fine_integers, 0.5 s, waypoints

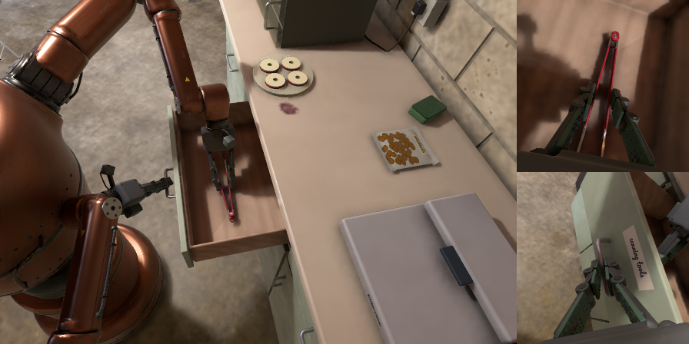R 302 276 768, 16 79 -60, 56 43 71, 9. L 454 372 747, 30 -40 -87, -80 -60 0, 31. Camera 714 -63 1586, -18 52 -84, 91 41 6
30220,27583,76841,-8972,-25469,-13395,916,45370,37183,74703,25347,-12569,6736,3063

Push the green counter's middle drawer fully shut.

30223,27576,76811,-9013,-25432,-13386,0,45451,37213,75925,25394,-12634,6776,5883
